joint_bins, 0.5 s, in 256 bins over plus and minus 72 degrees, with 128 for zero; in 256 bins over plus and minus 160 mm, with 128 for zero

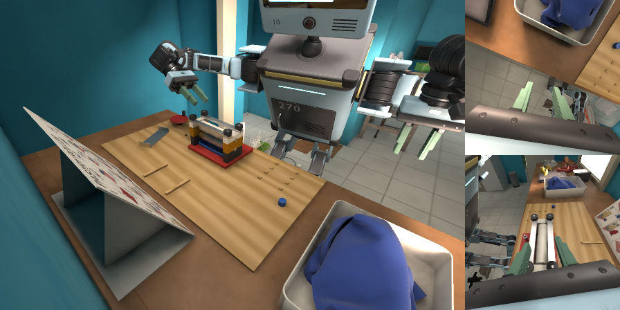R joints 125 88 -78 118 -37 66 -68, 425 -280 204, 9 84 -53, 99 -3 13, 48. L joints 148 71 -85 123 -69 107 -123, 399 333 196, 0 0 -100, 2 -100 0, 39. Torso joints 265. Base. Camera 999 197 470, -72 -42 -55, -52 85 2

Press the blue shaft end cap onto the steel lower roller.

142 88 113 124 110 114 153 111 129 128 128 128 128 128 128 90 126 128 128 128
